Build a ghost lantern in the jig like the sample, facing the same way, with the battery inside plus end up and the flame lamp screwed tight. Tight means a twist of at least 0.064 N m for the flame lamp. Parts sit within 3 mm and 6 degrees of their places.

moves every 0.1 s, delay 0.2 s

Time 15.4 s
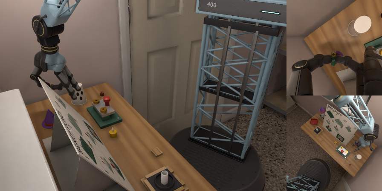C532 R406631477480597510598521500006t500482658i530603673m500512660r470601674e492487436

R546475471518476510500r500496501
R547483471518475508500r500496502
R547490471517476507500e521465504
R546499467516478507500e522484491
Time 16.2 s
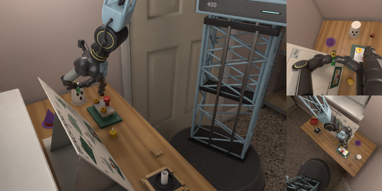C532 R441618451444579525568527569006t500482658i530602674m500512660r470595677e519456423

R537522456508488511500
R536522456507488512500
R536521456507488512500
R537520456506488512500
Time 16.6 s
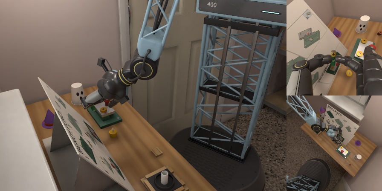C532 R456626434429567523550525583006t500482658i530602674m500512660r470594677e534468406

R539518457506487512500
R541516458506486512500
R542513460506485512500
R544510461505485513500
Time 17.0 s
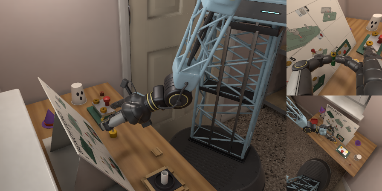C532 R470633416416553515531524592006t500482658i530602674m500512660r470594677e554485390

R545508462505484514500
R547506463506483515500e561541490
R547505465507483516500
R547504466507484517500
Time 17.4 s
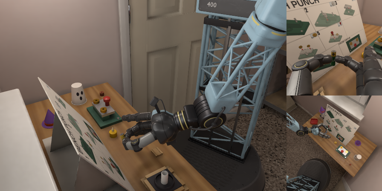C532 R487637400407537499507519598006t500482658i530602674m500512660r470594677e579500382

R546505467507485518500
R543507471506487517500e552544506
R535509477505489515500e539541507
R523511485503493510500
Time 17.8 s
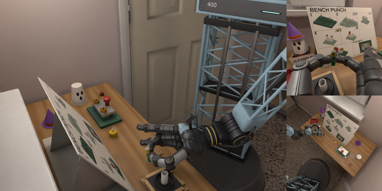C532 R506638386403516482482507598006t500482658i530602674m500512660r470594677e603516381

R512513492502496506500
R505507496
R501504499500499501500
R500501500
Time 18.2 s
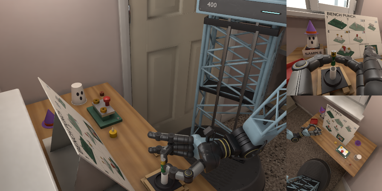C532 R514642380404505474474500597006t500482658i530602674m500512660r470594677e614529383

hold
hold
hold
R501501501500500501500
hold
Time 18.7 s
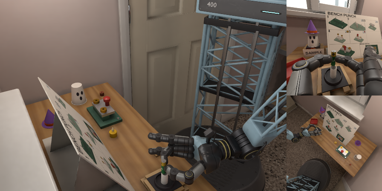C532 R514643380404504473473500596006t500482658i530602674m500512660r470594677e615531383

R502502502500500502500
R502502501500500502500
R502503502500500502500
R502503501500500502500
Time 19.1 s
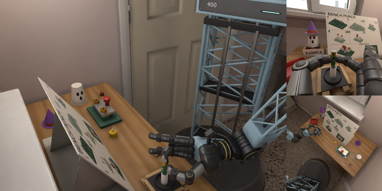C532 R515643381404502473473499596006t500482658i530602674m500512660r470594677e615532384

R502504501
R501505501500500501500
R500505500
R500506500
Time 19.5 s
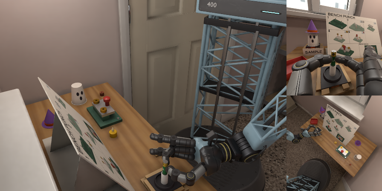C532 R516644381404500473473498596006t500482658i530602674m500512660r470594677e616535384

R500506500
R500506501
R500506500
R500506500
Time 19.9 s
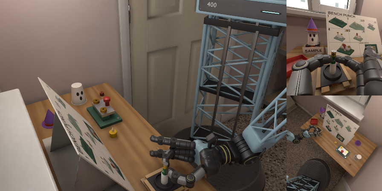C532 R516647381404500474474498596006t500482658i530602674m500512660r470594677e616537384

R500506500
R500505500
hold
R500500500
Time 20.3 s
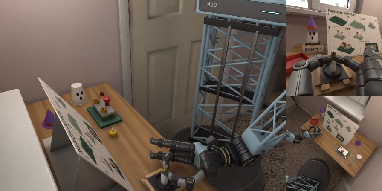C532 R516649381404500474474498596006t500482658i530602674m500512660r470594677e616540385

hold
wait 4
Ri500507496
Rt500500503i500504497m500498502
Rt500481516i500503498m500521516r500498500
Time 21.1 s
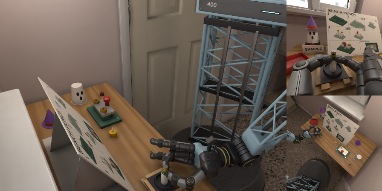C532 R516649381404500473473498596006t500482658i530602674m500512660r470594677e616540385

Rt500450522i500496502m500550522r500497501
Rt500435515i500491503m500563515r500497501
Rt500447504i500494502m500553502
Ri500498500m500530496
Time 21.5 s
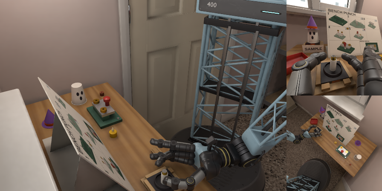C532 R516649381404500473473498596069t500453678i530598676m500545681r470592677e616540385

Rt500487496i500497500m500515496
Rt500492497m500508498
R500499501
R505494502
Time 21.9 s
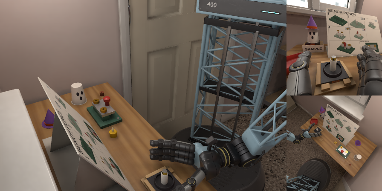C532 R516649381404500473473498596151t500413678i530592678m500587679r470591678e616540385

R510488504t500500499i500499500m500499500r500498501
R508479507500505496500t500504500i500496500m500495500r500494501e511471498
R499472511500512491500t500507500i500492500m500492500r500491500
R487470512500518487500t500509500i500490500m500491500r500490500
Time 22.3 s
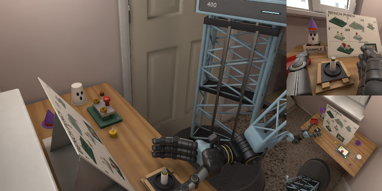C532 R518646382404500473473498596152t500409676i530589678m500589679r470590678e618538385

R476473514500522485500t500510499i500490499m500491499r500491499
R469476514500524483500t500509499i500490499m500490499r500490499
R467476515498526482500t500507500i500490500m500490500r500490500
R468477515497526481500t500506500i500490500m500490500r500490500
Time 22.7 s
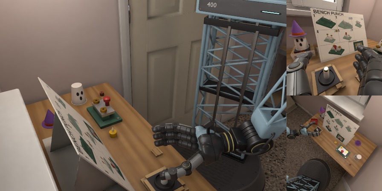C532 R513636388402518497497501600133t500420676i530576678m500577678r470577678e610515382

R470478516495526481500t500507500i500490500m500489500r500489500
R473481516494525481500t500508500i500489500m500489500r500489500
R474483517493524482500t500508500i500489500m500489500r500489500
R475486517493523482500t500508500i500489500m500489500r500489500
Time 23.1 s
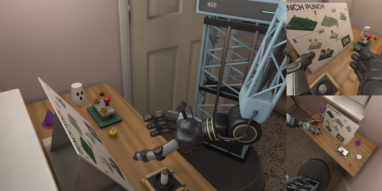C532 R502628395413542528532503595112t500428676i530564678m500564678r470563678e584489384

R477489518492523483500t500509500i500489500m500489500r500489500
R479492519491522484500t500510499i500489500m500489500r500489500
R480495520490522485500t500510499i500488500m500489500r500488500
R480499521489521485500t500510500i500488500m500488500r500488500
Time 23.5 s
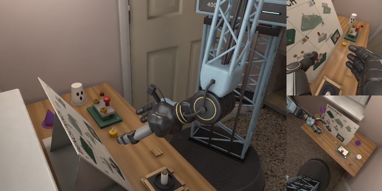C532 R493623402437563546560501580090t500437676i530550678m500550678r470550678e558470395

R479502523489521486500t500510500i500488500m500488500r500488500
R478506526487523486500t500511500i500495500m500494500r500495500e451486536
R478510529484525486500t500511500i500495500m500495500r500495500e459489533
R477514531482526488500t500512500i500496500m500496500r500496500e461493533
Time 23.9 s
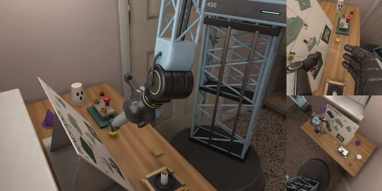C532 R487623410464579550580499560065t500449676i530536678m500536678r470536678e535461409

R476517533482527490500t500512500e456497537
R477520534481527492500t500502500e456500538
R478521534481528494500t500510498i500494499m500493499r500494499e456502540
R481522532481527498500t500502500i500500501m500499500r500499500e455504544
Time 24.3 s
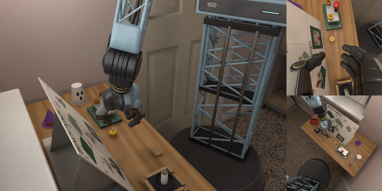C532 R479629422493593537596496528047t500462676i530532678m500532678r470532678e520458422

R482522530482527501500t500502500i500499500m500499500e455504549
R485523527483525504500t500501500i500502500m500503500r500503500e459507547
R488524523485522505500t500502500m500502500r500502500
R493522515489515504500
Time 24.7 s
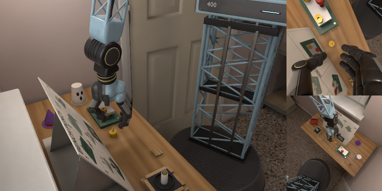C532 R473638433504599513600497492042t500465675i530530678m500530678r470530678e503460437

R496518509494509502500
R498512504497504501500
R499507502
hold
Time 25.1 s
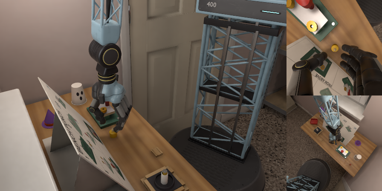C532 R470646438501600501596500474042t500466675i530531678m500531678r470531678e493464450

hold
hold
R502507502
R503514503
R504522504500500499500
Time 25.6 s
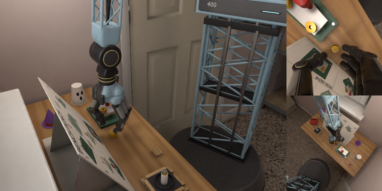C532 R470647438500600500596500473042t500466675i530531678m500531678r470531678e491466451

R503523503
R502522502
R501517500
R500509500
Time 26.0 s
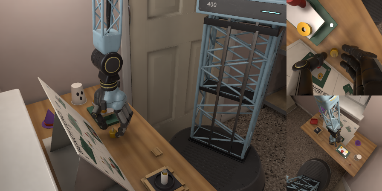C532 R471655439501600500596499473042t500466675i530531678m500531678r470531678e488473450

R500503500
hold
R500500500t500502500i500497500m500497500r500497500
Rt500506500i500494500m500493500r500494500
